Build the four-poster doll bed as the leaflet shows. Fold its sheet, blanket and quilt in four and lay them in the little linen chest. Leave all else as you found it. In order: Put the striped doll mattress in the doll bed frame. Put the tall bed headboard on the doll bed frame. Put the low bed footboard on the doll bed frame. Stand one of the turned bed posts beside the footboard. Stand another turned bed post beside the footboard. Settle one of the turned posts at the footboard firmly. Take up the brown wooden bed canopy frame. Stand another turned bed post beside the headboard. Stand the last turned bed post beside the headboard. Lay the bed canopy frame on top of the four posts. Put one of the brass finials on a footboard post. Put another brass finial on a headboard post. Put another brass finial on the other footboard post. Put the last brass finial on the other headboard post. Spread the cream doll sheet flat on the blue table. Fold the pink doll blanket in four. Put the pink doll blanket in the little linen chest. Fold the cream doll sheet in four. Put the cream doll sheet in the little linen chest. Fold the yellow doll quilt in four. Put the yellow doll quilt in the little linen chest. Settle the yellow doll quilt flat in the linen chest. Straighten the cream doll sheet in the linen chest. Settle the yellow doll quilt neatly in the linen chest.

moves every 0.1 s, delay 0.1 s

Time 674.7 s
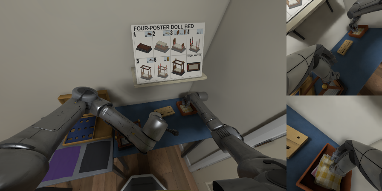C546 R603691399503600492482508598014t516536633i526566635m507566634r489543571e599623292 L519641320500600500486500401032t515473634i525425635m507425635r489457572e431586324 E496545

R499502498t500503500i500499500m500499500r500500499
Rt501508498i499496499m500496499r500500497
Rt500507498
Rt500505499r500500497
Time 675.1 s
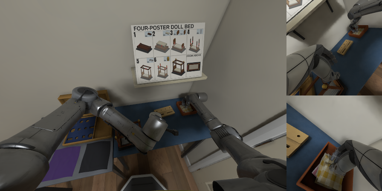C546 R603692399503600492482508598007t517540633i525563634m507564634r489543569e599624292 L519641320500600500486500401032t515473634i525425635m507425635r489457572e431586324 E496545

Rt499502500r500500497
Rt499500500r500500497
R499499499t499498501i501500501r500501497
Rt499497501m500501501
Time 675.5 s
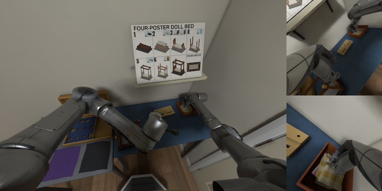C546 R603692399503600492482508598004t517542633i525562634m507562634r489544564e599623292 L519641320500600500486500401032t515473634i525425635m507425635r489457572e431586324 E496545

Rt499497501r500501500
R499499499r500500502
R499500498r500500503
Rr500500503
hold
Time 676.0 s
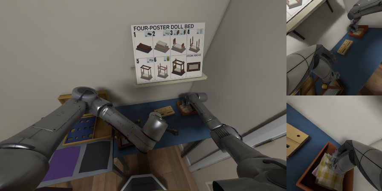C546 R603693399503600492481508598007t517539634i526562635m507563635r489544566e598624292 L519641320500600500486500401032t515473634i525425635m507425635r489457572e431586324 E496545

R499499499t500499500r500500502
R499500498
R499500497
R500500496r500499501
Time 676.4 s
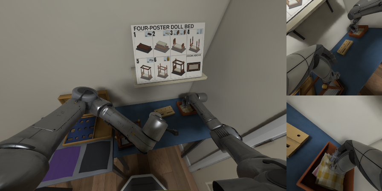C546 R603693398503600492482508598008t517538634i526562635m507563635r489544569e598624292 L519641320500600500486500401032t515473634i525425635m507425635r489457572e431586324 E496545

R500500496
R500500496i500501500
R500500496
R500500496
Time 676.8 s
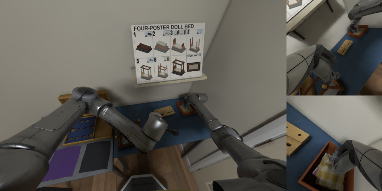C546 R603693398503600492482508598008t517538634i525562635m507563635r489543569e599624291 L519641320500600500486500401032t515473634i525425635m507425635r489457572e432586324 E496545

R500500496
R500500496
R500500496
R500501496
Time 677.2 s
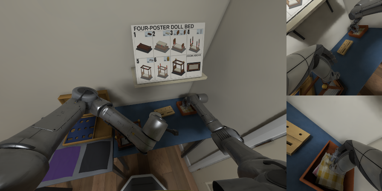C546 R604693397503600492482508598008t517538634i525563635m507563635r489543569e600625290 L519641320500600500486500401032t515473634i525425635m507425635r489457572e432586324 E496545

R500501496
R499500496
hold
Rr500500501
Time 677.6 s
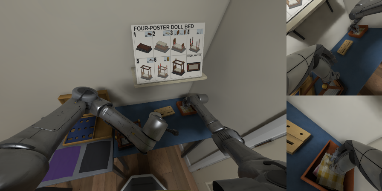C546 R604693396503600492481508598008t517538634i525562635m507563635r489543570e600625289 L519641320500600500486500401032t515473634i525425635m507425635r489457572e431586324 E496545

hold
R499498499
R499497499
R500496498
R500494498
R499492499
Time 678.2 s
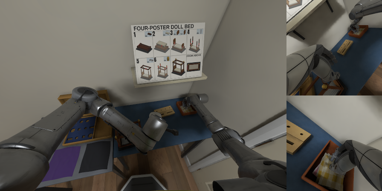C546 R604692395503600492482508598009t517538634i525563635m507563635r489543570e600625289 L519641320500600500486500401032t515473634i525425635m507425635r489457572e431586324 E496545

R497491502
R496493504
R495495504t499497501i500503501m500503501r500500501
R494498504
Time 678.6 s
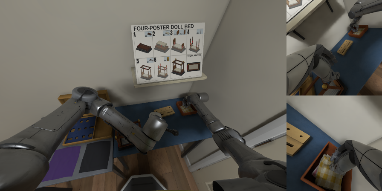C546 R603690397503600492482508598009t517538634i525563635m507563635r489543570e600624290 L519641320500600500486500401032t515473634i525425635m507425635r489457572e431586324 E496545

Ri500502500m500502500
R497498501
hold
R499498499
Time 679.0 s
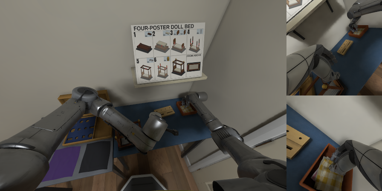C546 R602690398503600492482508598014t516535635i525565635m507566635r489543571e599624291 L519641320500600500486500401032t515473634i525425635m507425635r489457572e431586324 E496545

R498499499
R497500501
R496501502
R497502501
R498504500
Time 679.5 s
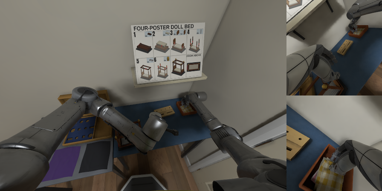C546 R601691399503600492481508598014t516535635i525565635m507566635r489543571e598624292 L519641320500600500486500401032t515473634i525425635m507425635r489457572e431586324 E496545

R499504499
R499503499
R499502499
R499501499
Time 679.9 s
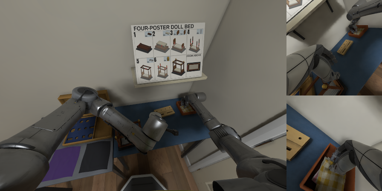C546 R601692399503600492481508598014t516535635i525566635m507565635r489543571e597624293 L519641320500600500486500401032t515473634i525425635m507425635r489457572e431586324 E496545

hold
hold
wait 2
R499500498
hold
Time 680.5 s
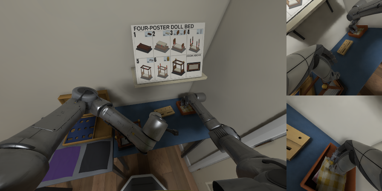C546 R601693399503600492482508598014t516535635i526566635m507565635r489543571e597624293 L519641320500600500486500401032t515473634i525425635m507425635r489457572e431586324 E496545

R499500499
R499500499
hold
R499501499
hold
Rm499501501
hold
R500501498
Rt500501499m500502500
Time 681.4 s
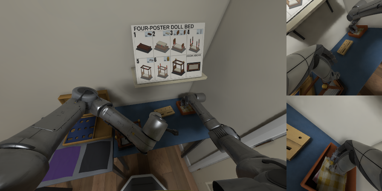C546 R601693399503600493481508598014t516536634i526566635m506565635r489543571e597624293 L519641320500600500486500401032t515473634i525425635m507425635r489457572e432586325 E496545

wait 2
R499501499
Rt500498500i500502500m501503500
R499501498500500500500
R500501497t499496501i500504501m501505501
R500501496500500500500t499496501m500505501
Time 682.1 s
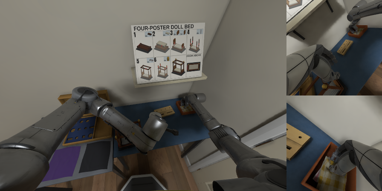C546 R601693399503600494482507598017t516534634i525568635m507568635r489543571e597625292 L519641320500600500486500401032t515473634i525425635m507425635r489457572e432586324 E496545

R500500496501500500500t499494501i500505500m500506501
R500500496m500506501
R500500496501500500500t499494500i500504499
R500500496t499494500i500501500m500504500
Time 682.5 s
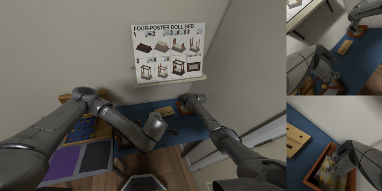C546 R601693398503600495481506598026t515531634i525573635m507574636r489543571e598625290 L519641320500600500486500401032t515473634i525425635m507425635r489457572e432586324 E496545

R500500496501500500500m500502500
Rt499496500i500499500
R499500498
Rm500499500
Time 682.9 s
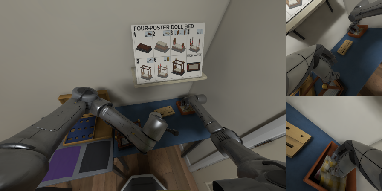C546 R601694398503600496482505598031t515527634i525573635m507575635r489543571e598626289 L519641320500600500486500401032t515473634i525425635m507425635r489457572e431586324 E496545

Rt500499501
Rm499499500
Rt500500501m499499500
Rm500498500
hold
R500497498
R500494498t500501500
R500491498
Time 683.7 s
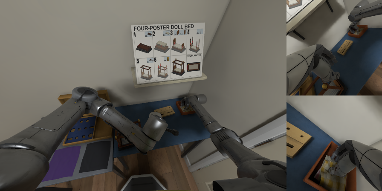C546 R601693397503600495481505598029t515528635i525573635m507572635r489543571e599626289 L519641320500600500486500401032t515473634i525425635m507425635r489457572e432586324 E496545

R499489499
R500489499
R500489499499499500500t500499499i500501500m500501500
R502490499498499498500t500498499i500502500m500503500
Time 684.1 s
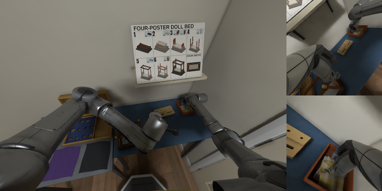C546 R601690397503600495481505598027t515529635i525573635m507572635r489543571e600625289 L519641320500600500486500401032t515473634i525425635m507425635r489457572e431586324 E496545

R504491500496499496500t500499500i500501500m500501500
R506493500496500495500t499497500i500504500m500504500
R506493500496500494500t500498500i500502500m500502500
R506493500496499494500t499495500i500505500m500505500
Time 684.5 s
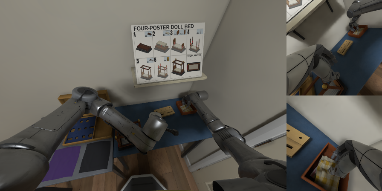C546 R604687397508599490481511598033t515526634i525576635m507576635r489543571e601623291 L519641320500600500486500401032t515473634i525425635m507425635r489457572e431586324 E496545

R505492500495499495500t500499500i500501500m500501500
R505493500495499495500t499496500i500504500m500504500
R505494499496499495500
hold
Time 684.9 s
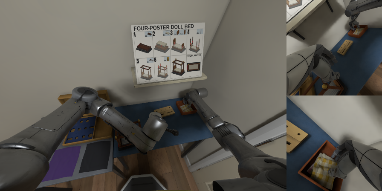C546 R607685397516597484481519596041t514522634i526580635m507580635r489543571e601620295 L519641320500600500486500401032t515473634i525425635m507425635r489457572e431586324 E496545

hold
Rt500499500
hold
R499498499t500502500i500499500m500498500
R501498501502501501500t501505500i500496500m500495500
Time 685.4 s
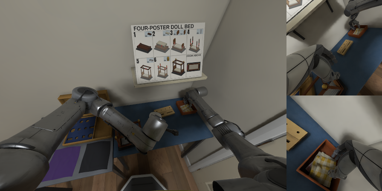C546 R607684397517597483481520596044t514521634i526581635m507581635r489543571e601620295 L519641320500600500486500401032t515473634i525425635m507425635r489457572e431586324 E496545

R503498503504501502500t500504500i500499500m500498500
R504498504505502503500t500501500m500499500
R504497504505502504500t500502500i500497500m500497500
R503499503505501504500t501505500i500493500m500495500
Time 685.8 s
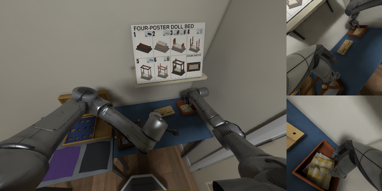C546 R609684400513599489482514597037t514524634i526579635m507577635r489543571e601620294 L519641320500600500486500401032t515473634i525425635m507425635r489457572e431586324 E496545

R502502502504501503500i500490500m500494500
R500505501503501502500t501504500i500495500m500495500
R499505501503501502500t501503500i500495500m500495500
R499506499503501501500t501503500i500495500m500495500
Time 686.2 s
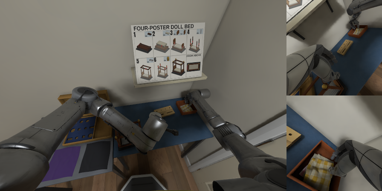C546 R609686401509599493483508598024t515530634i526570635m507570636r489543571e601621294 L519641320500600500486500401032t515473634i525425635m507425635r489457572e431586324 E496545

R499506499t501504500i500496500m500496500
R499507499t501504500
R499506499t500499500
R499506499t500504499i500497499m500497499r500500499
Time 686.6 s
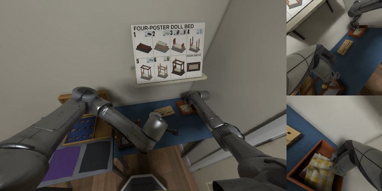C546 R609689401509599494484507598016t516534634i526566635m507566635r489543571e600622293 L519641320500600500486500401032t515473634i525425635m507425635r489457572e431586324 E496545

R499506499t500501500i500499500m500499500r500500501
R499506499r500500501
R499505498t500504499i500498500m500498499r500500499
R499503498t500507498i499496499m500496498r500500497
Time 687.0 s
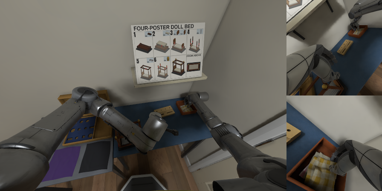C546 R609692401509599494484507598012t516536634i526564635m507564635r489543571e599622294 L519641320500600500486500401032t515473634i525425635m507425635r489457572e431586324 E496545

Rt500506499m500496499r500500497
Rt500502500i500499500m500499500r500500497
R499498499t499499500r500500497
Rt499498501r500501497
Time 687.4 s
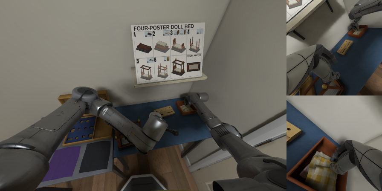C546 R609693401509599495484507598005t517540633i525561635m507561634r489543567e599622294 L519641320500600500486500401032t515473634i525425635m507425635r489457572e431586324 E496545

R499499499t499498501m500500501
R499501498t499498501r500501501
R499501498r500500502
R500501498m500499500
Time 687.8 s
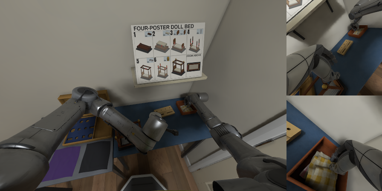C546 R609693401509599495484507598007t517538634i525561635m507562635r489544567e598622294 L519641320500600500486500401032t515473634i525425635m507425635r489457572e431586324 E496545

R500501499r500499502
hold
hold
Rr500500501
R499501498
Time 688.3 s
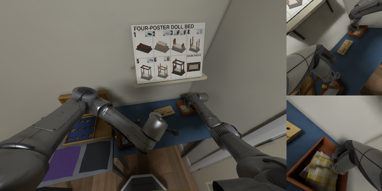C546 R610694401509599495484507598006t517538634i525561635m507561635r489544569e598622295 L519641320500600500486500401032t515473634i525425635m507425635r489457572e432586324 E496545

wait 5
R500501497
R500501496i500501500m500501500r500500501
R500501495501500500500t499496501i500505501m500506501
R500501495t500498501i500504501m500504501r500500502
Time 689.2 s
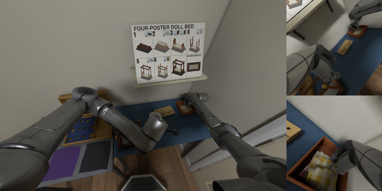C546 R610694401509600495484506598008t517538634i525562635m507562635r489544570e599622294 L519641320500600500486500401032t515473634i525425635m507425635r489457572e432586324 E496545

R500501495t499494500i500507500m500507500
R500501495t499496501i501504501m500503500
R500501495500500501500t499492501i501507501m500506500
R500501495t499493501
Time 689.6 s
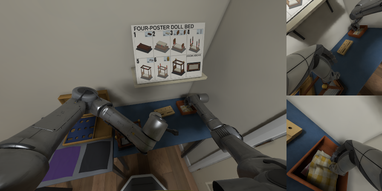C546 R610693400508600496483505598016t516535634i525567635m507568635r489544571e599623293 L519641320500600500486500401032t515473634i525425635m507425635r489457572e432586324 E496545

R500502495501500500500t498489500i500510500m500505500
R500502495t499493500i500506501m500499500
Rt499491500i500509501m500502500
R500501496t499491500i501510501m500504500
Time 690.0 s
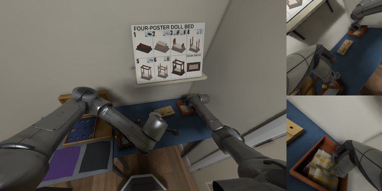C546 R610693399508600497483504599028t515528634i525572635m507571635r489544571e600624291 L519641320500600500486500401032t515473634i525425635m507425635r489457572e432586325 E496545

Rm500505500
Ri501508500m500504500
hold
Rt500499501i501505501
Rt500500501
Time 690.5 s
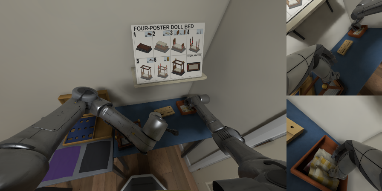C546 R610693398508600497484504599037t514523634i526577635m507576635r489544571e600624291 L519641320500600500486500401032t515473634i525425635m507425635r489457572e432586325 E496545

Rt500500501
Rt500501500i500504501m500499500
Rt500501500i500503501
Rt500501500
Rt500501500i500502501
Rt500502500
Ri501501501
R499498498t500502500
R500494498500500501500t500502500
R500490498t500502500i500501500
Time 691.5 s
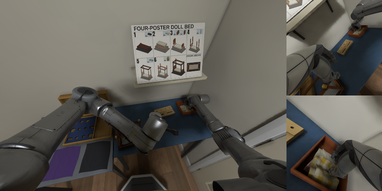C546 R610693398508600497483504599034t514526634i526577636m507576635r489544571e601624290 L519641320500600500486500401032t515473634i525425635m507425635r489457572e431586324 E496545

R500487499i500498499
R499486498501499501500
R499486498t500499500
R499487496i499499500
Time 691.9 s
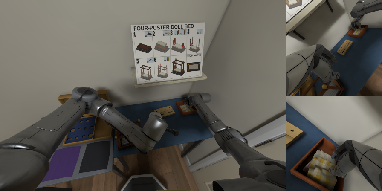C546 R610689398506600498483503598032t515527634i526576636m507576635r489544571e603624288 L519641320500600500486500401032t515473634i525425635m507425635r489457572e431586324 E496545

R498488495500500501500
R497491491
R497493489500500501500
R497495488
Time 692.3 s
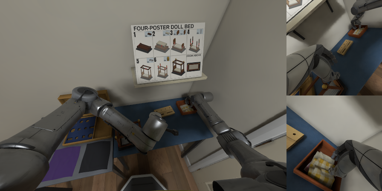C546 R609685396505600498483503598033t515526634i525575636m507575635r489544571e605625285 L519641320500600500486500401032t515473634i525425635m507425635r489457572e431586324 E496545

R497495488500500501500
R496496488
R496496489
hold
